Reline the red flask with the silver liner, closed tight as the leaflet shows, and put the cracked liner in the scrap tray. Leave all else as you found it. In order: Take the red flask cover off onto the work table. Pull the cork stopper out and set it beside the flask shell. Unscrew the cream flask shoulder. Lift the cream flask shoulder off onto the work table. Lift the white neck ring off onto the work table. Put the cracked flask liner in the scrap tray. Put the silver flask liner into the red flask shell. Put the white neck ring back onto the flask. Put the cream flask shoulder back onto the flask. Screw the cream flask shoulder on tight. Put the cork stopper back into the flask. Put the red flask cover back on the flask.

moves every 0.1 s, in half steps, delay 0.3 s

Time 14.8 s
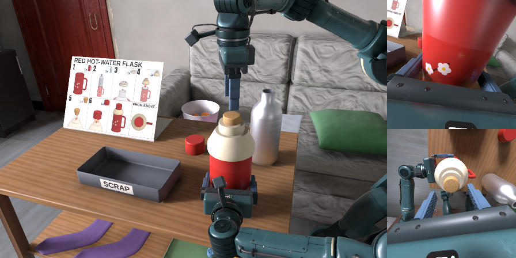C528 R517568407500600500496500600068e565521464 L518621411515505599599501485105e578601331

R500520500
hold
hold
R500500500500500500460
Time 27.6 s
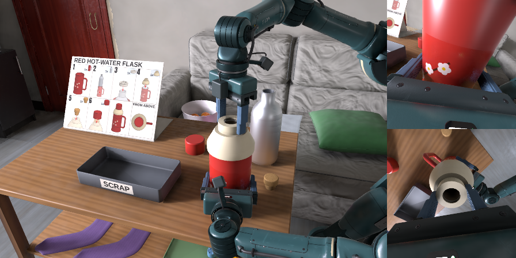C528 R518583407500600500565500424060e564524467 L518621412515505599599500485105e579602330

R500498500500388500500
R499498502500390500500
R500498500500390500500e496506499
R500498500502388501500
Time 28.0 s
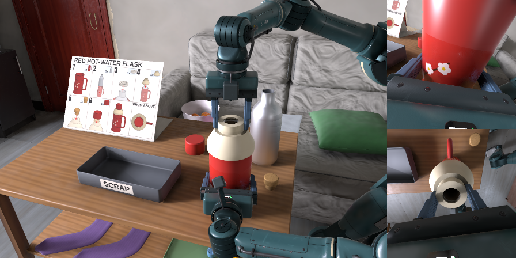C528 R518583407500600500600500495060e563528467 L518621412515505599599500485105e578602330

R500498500502388501500
R499498502500390500500
R497498501500390500500
R500498500502390501500
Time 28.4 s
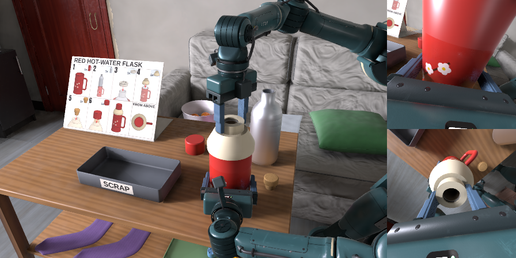C528 R518583407500600500580500561060e562530468 L518621412515505599599500485105e578602331

R500498500502388501500
R500498500502394501500
R499498502502420501500e499500497
R499498502502448501517
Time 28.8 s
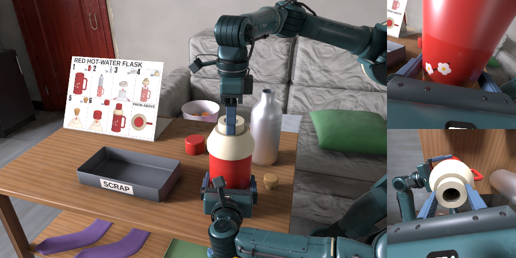C528 R518583407500600499502501600060e561533469 L518621412515505599599500485105e578602331

R499498502502474501500
hold
hold
R501502498500508500500
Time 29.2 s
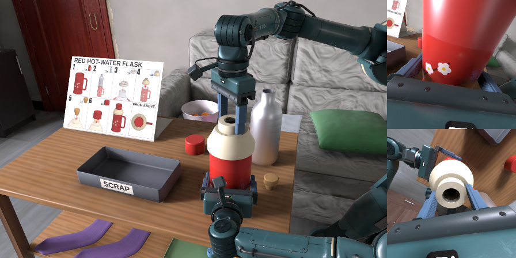C528 R518583407500600500452500588066e561534469 L518621412515505599599501485105e579601331

R501502498500542500500
R500500500500580500500
R500498500500600500500
R500500500500604500500
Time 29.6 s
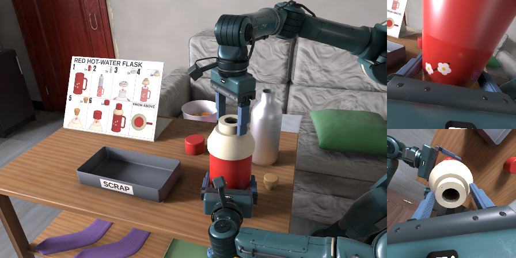C528 R518583407500600500456500590077e561534469 L518621412515505599599501485105e579601331

R500500500500604500500e504484495
R500500500500606500500
R500500500500606500500
R500500500500604500500
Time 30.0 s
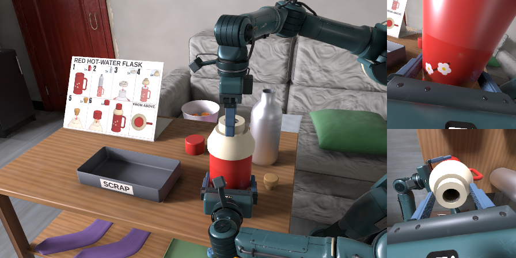C528 R518583407500600500525500597077e561533469 L518621412515505599599501485105e579601331

R500500500500604500500
R500500500500604500500
R500500500500604500500
R500500500502604501500e508482497
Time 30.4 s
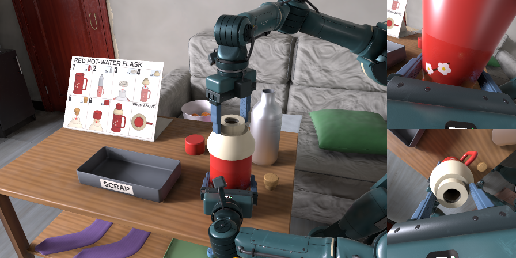C528 R518583407500600500579500561077e562530468 L518621412515505599599501485105e579602330

R500500500502604501500
R500500500500604500500
R500500500500604500500
R502500501500604500500
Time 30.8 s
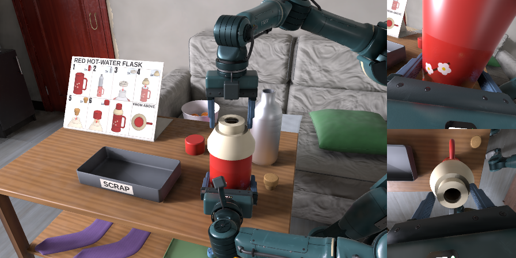C528 R518583407500600500598500480077e563527467 L518621412515505599599501485105e579602330

R501500498500604500500e508480495
R500498500500604500500
R500498500502604501500
R500500500502598501500
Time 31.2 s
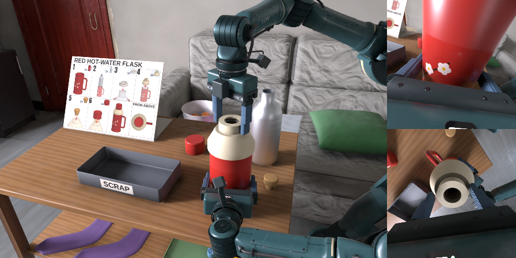C528 R518583407501600500558499418077e564525467 L518621412515505599599501485105e579602330

R500500500500562500500
R500500500500524500500
hold
hold
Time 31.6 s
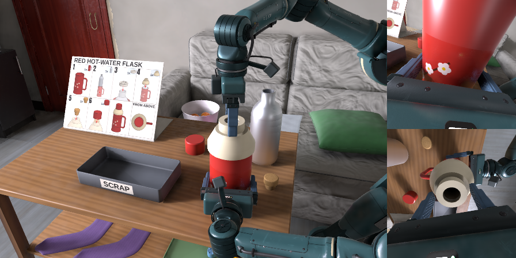C528 R518583407500600500497500400077e566521465 L518621412515505599599501485105e579601331

R503500499
R503500499500498500460
R503500499499498502460
R500500500500500500460
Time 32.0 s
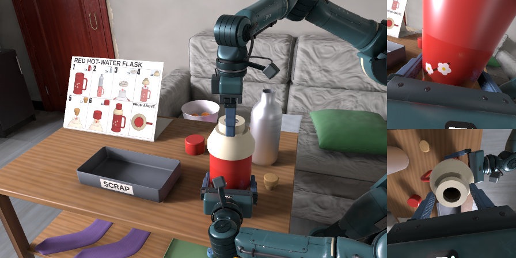C528 R518583407500600500486500401077e566521465 L518621412515505599599501485105e579601331

R500500500500500500460
R500500500500500500490
R500500500500500500490
R500500500500492500490
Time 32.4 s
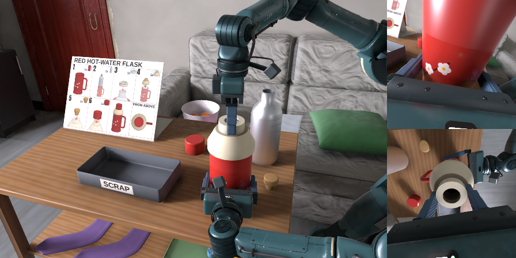C528 R518583407500600500487500401060e566520465 L518621411515505599599500485105e578601331

R500500500500456500500
R500498500500414500500
R500498500500392500500
R498498499500388500500
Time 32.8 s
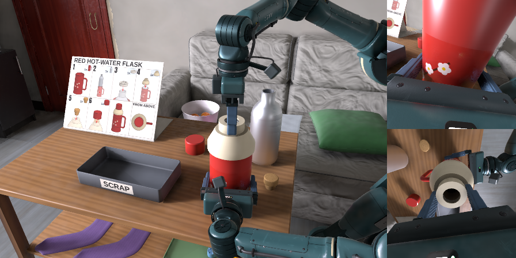C528 R518583407500600500492500400060e566520465 L518621412515505599599501485105e579601331

R498498499500388500500e495512502
R500498500500388500500
R500498500500388500500
R500498500498388499500
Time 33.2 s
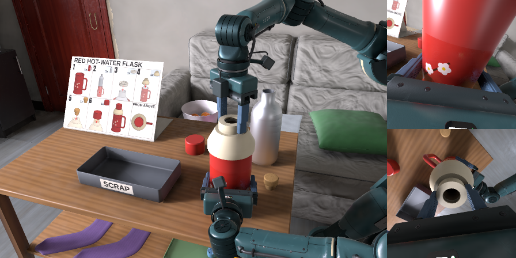C528 R518583407500600500563500423060e564524467 L518621411515505599599500485105e579601331

R500498500498388499500
R500498500500388500500
R501498498501388498500e497508497
R500498500501388498500
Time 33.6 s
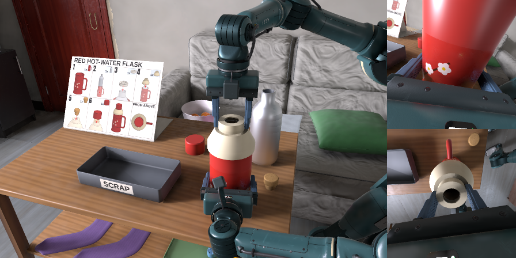C528 R518583407500600500600500493060e563527468 L518621411515505599599501485105e579601331

R501498498501388498500
R500498500501388498500
R502498501501388498500
R502498501501388498500
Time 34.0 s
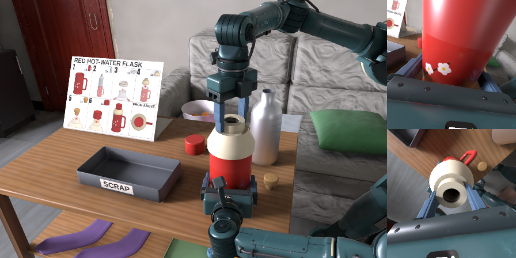C528 R518582407500600500574500567060e562529468 L518621411515505599599501485105e579601331

R502498501501388498500
R502498501501392498500
R502498501501418498500e500498496
R502498501501448498517
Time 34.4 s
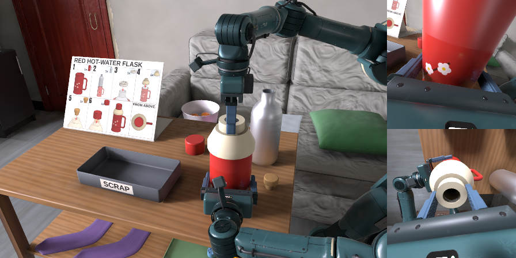C528 R518582407500600500502500600060e561533469 L518621411515505599599501485105e579601331

R502498501503476499500
hold
R500502500500500500500
hold
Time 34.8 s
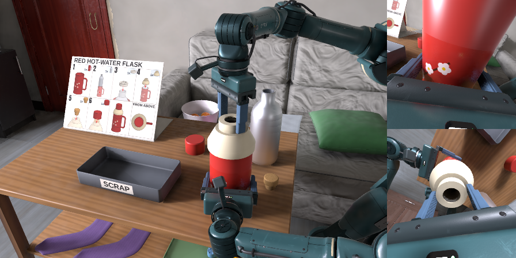C528 R518582407500600500452500588069e561533469 L518621412515505599599501485105e579602330

R500500500500500500500
hold
hold
hold
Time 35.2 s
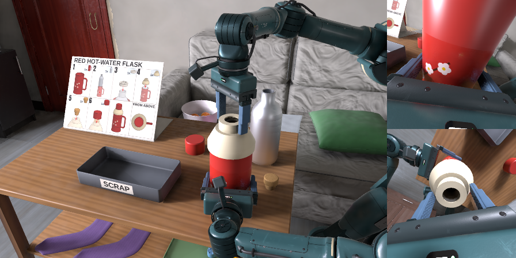C528 R518582407500600500451500587077e561533469 L518621412515505599599501485105e579602331

R500500500500542500500
R500500500500584500500
R500500500500604500500
R498500499500604500500
R498500499500604500500
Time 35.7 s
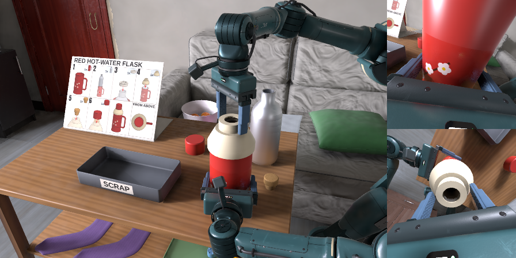C528 R518582407500600500453500588077e561533468 L518621412515505599599501485105e579602331

R500500500500604500500
R502500501500604500500
R500500500500604500500e506484500
R500500500502604501500
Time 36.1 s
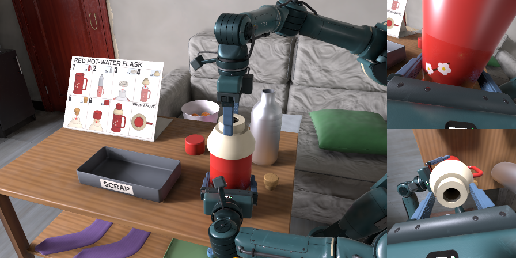C528 R518582406500600500534500594077e561532468 L518621412515505599599501485105e579602331

R500498500502604501500
R500500500499604502500
R500500500499604502500
R500500500500604500500
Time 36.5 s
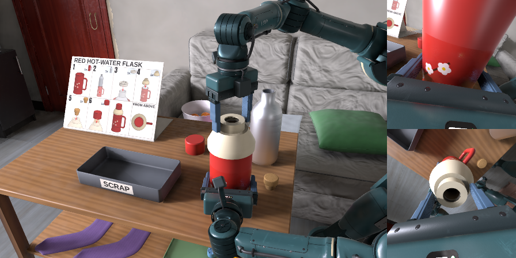C528 R518582407500600500589500545077e562529468 L518621412515505599599501485105e579602331

R500500500500604500500e507482494
R500500500500606500500
R502500501500606500500
R500500500500604500500
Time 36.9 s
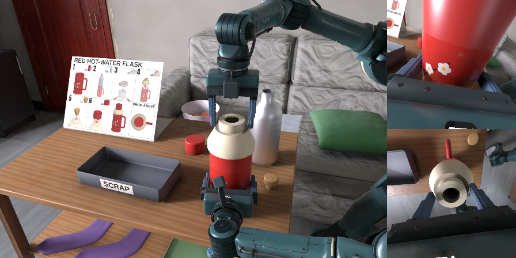C528 R518582407500600500596500472077e563527467 L518621412515505599599501485105e579602331

R500500500500602500500
R500500500502604501500
R500500500502598501460e510480491
R500500500500562500460
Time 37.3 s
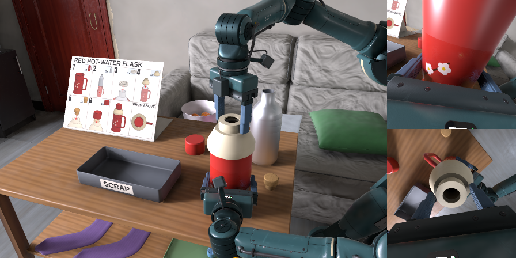C528 R518582407500600500557500418077e565523466 L518621412515505599599501485105e579602330

R500500500500524500460
R500500500500504500460
R500500500500500500490
R500500500500498500490
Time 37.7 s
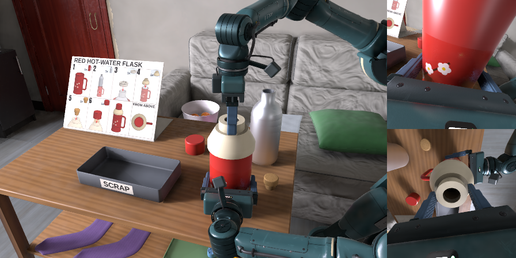C528 R518582407500600500488500401064e566520465 L518621412515505599599501485105e578601331

R500500500500492500490
R500500500500454500500
R500498500500414500500
R500498500500392500500
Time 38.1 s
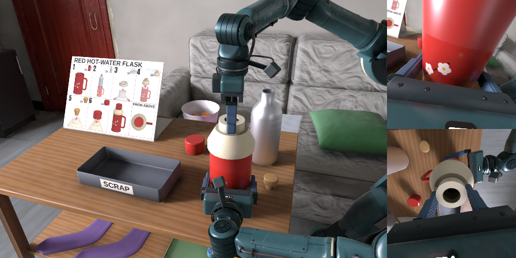C528 R518582407500600500487500401060e566520465 L518621412515505599599501485105e578601331

R500498500500388500500
R500498500500388500500
R500498500500388500500e495512502
R500498500500388500500
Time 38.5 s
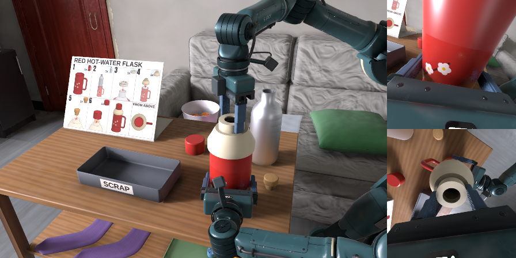C528 R518582407500600500546500411060e565523466 L518621412515505599599501485105e579602330

R500498500500388500500
R500498500501388498500
R500498500501388498500
R500498500501388498500e496510500
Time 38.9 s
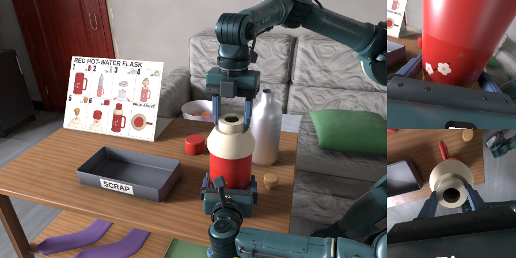C528 R518582407500600500596500472060e564526467 L518621411515505599599501485105e579602330

R500498500499388497500
R500498500501388498500
R503498499501388498500
R502498501501388498500
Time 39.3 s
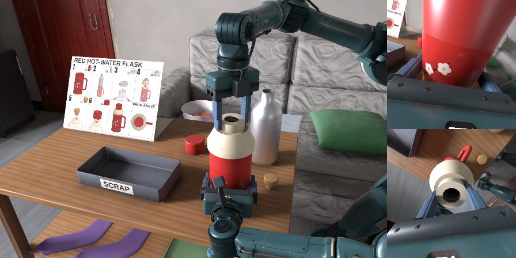C528 R518582407500600500586500551060e562529468 L518621411515505599599500485105e579602331

R502498501501388498500
R502498501501388498500e499506497
R502498501501392498500
R500498500501418498500
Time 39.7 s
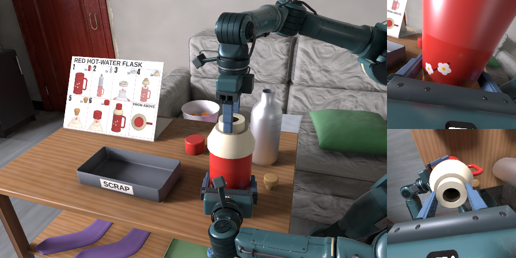C528 R518582407500600500523501597060e561532469 L518621412515505599599501485105e579601331

R500498500500448500500
R501494498500476500500
R502490501
R500492500
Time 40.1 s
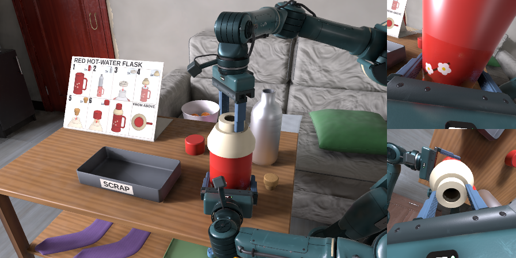C528 R518581407500600500457500590060e561534469 L518621412515505599599501485105e579602330

hold
hold
hold
R500474500
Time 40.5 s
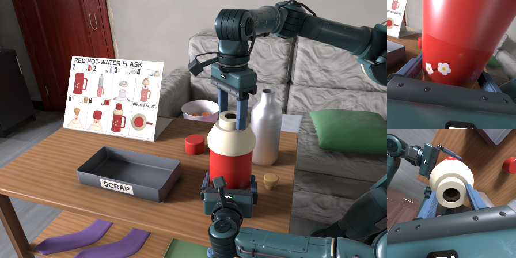C528 R518580407500600500451500587060e561533468 L518621412515505599599501485105e579602330

R500446500
R502414501
R498402510500502500500
R492420544502508501500
R485454580500514500500
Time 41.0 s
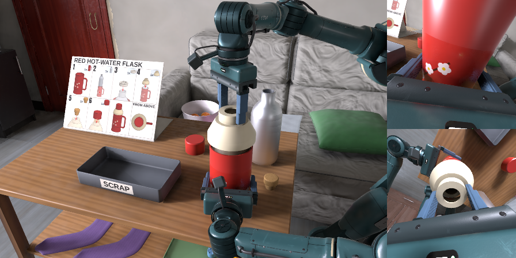C528 R518577407500600500452500587060e562531467 L518621412515505599599501485105e579602330

R477482605500516500500
R477498611500514500500e511498573
R478516609500514500500
R479532605500516500500
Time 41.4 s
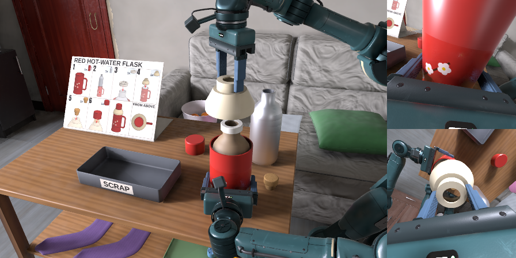C528 R516559415500600500456500590060e564525470 L518621411515505599599501485105e578602330

R480558591501518498500
R483580573503518499500
R490598548502518501500
R494608526500516500500
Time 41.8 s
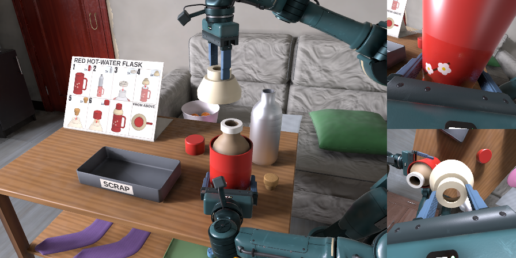C528 R512562438500600499466500594060e567526486 L518621411515505599599501485105e578602331

R498614510500514500500
R499614504500514500500e498542516
R500614500500514500500
R500614500500514500500
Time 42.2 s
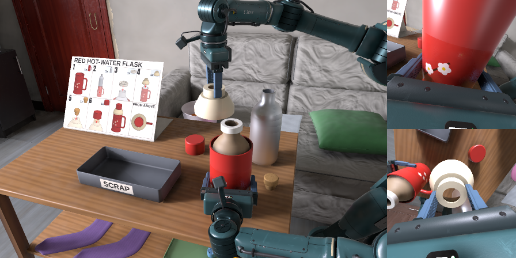C528 R510581449500600500479500598060e568536496 L518621411515505599599501485105e579602330

R500616500500512500500
R500610500499512502500
R500592500499510502500
R500566500500508500500
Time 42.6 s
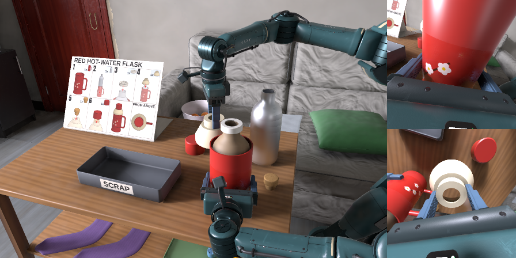C528 R510605450501600500489500599060e567546498 L518621411515505599599501485105e579601331

R498534499500504500500
R500512500
hold
hold
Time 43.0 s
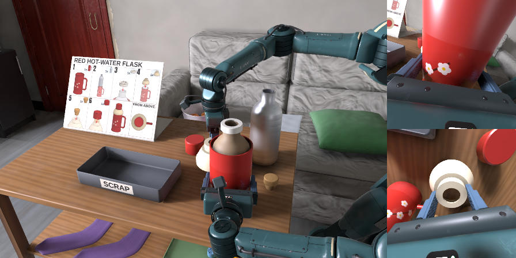C528 R510624450500600500495500600060e566555497 L518621411515505599599501485105e579601331

R500508500
R500516500
R500520500
R500518500
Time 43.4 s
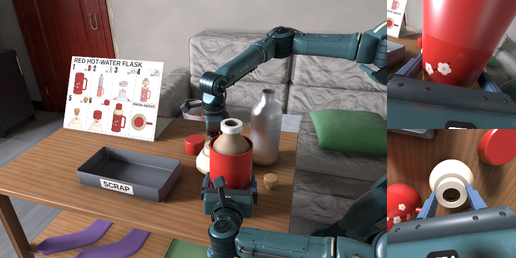C528 R510627450500600500497500600060e566556497 L518621411515505599599501485105e579601331

R500512500
R500504500500500500528
R500502500
hold
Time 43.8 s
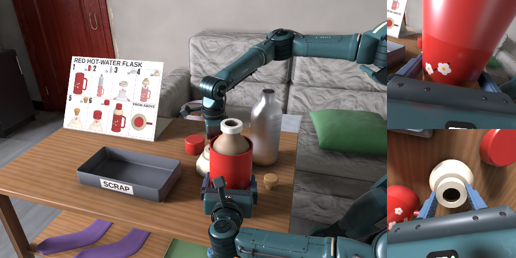C528 R510630450500600500497500600060e566557497 L518621411515505599599501485105e578601331

hold
hold
hold
R500496500
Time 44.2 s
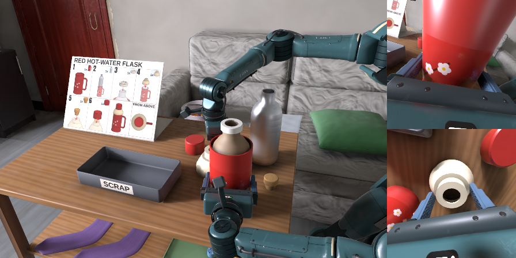C528 R510631450500600500497500600081e566558497 L518621411515505599599501485105e579601331

R500476500
R500450500500504500500
R501422498500522500500e504456506
R501402496500540500491
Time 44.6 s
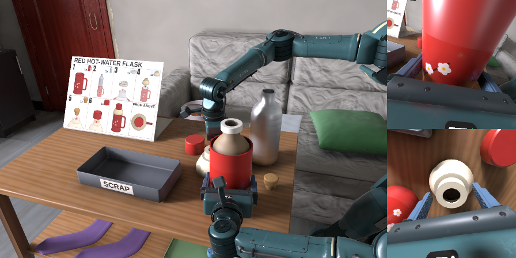C528 R510631450500600500497500600088e566558497 L518621411515505599599501485105e579601331

R502392488500550500500
R505392476500554500500
R507398460500556500500
R510404446500556500500
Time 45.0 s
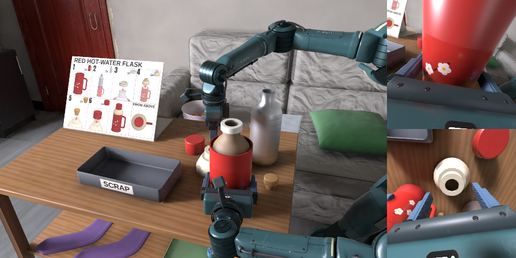C528 R510616449500600500511500599088e567550498 L518621411515505599599501485105e578602330

R513414432500556500500
R517424421500554500500
R518434413500552500500
R518440408500550500500
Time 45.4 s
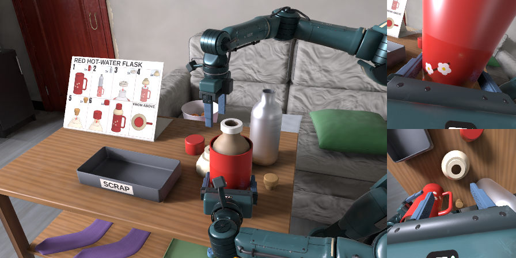C528 R511597443500600500545500589079e566540494 L518621411515505599599501485105e578602330

R519444406500550500500e494460425
R520448409500548500500
R516458425500540500500
R511470444500528500500
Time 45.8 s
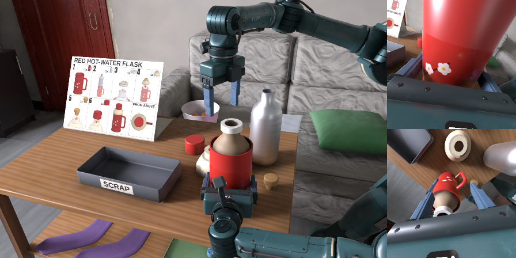C528 R514581426500600500575500566079e564532481 L518621411515505599599501485105e578602330

R504484472500516500500
hold
R500500500
hold
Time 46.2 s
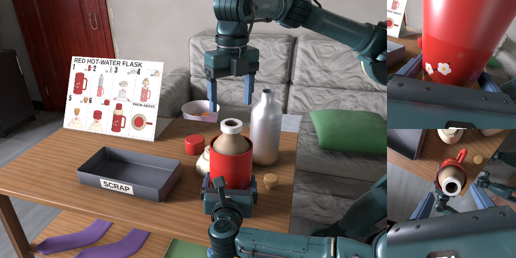C528 R518570408500600500593500537079e563526467 L518621411515505599599501485105e578601331

R500502500
R499516502
R499534502
R499548502
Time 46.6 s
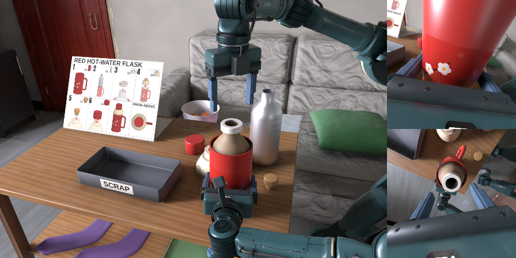C528 R518570406500600500594500535079e564526466 L518621411515505599599501485105e579601331

R500552500
R499546502
R500536500
R500520500
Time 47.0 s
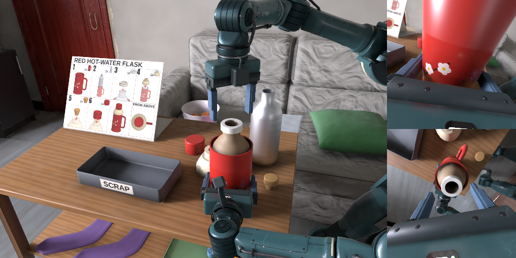C528 R518577407500600500594500535079e563528467 L518621411515505599599501485105e579601331

hold
hold
R500500500500500500460
R500500500500500500460
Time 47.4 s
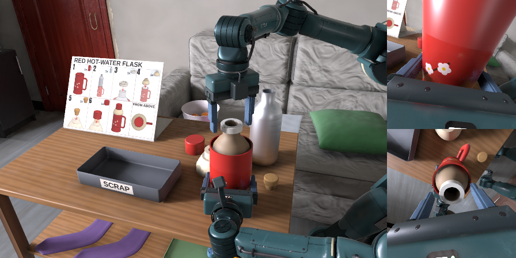C528 R518583407500600500594500535079e561532468 L518621411515505599599501485105e579601331

R500500500500500500460
R500500500500500500460
R500500500500500500460
R500500500500500500460
R500500500500500500490
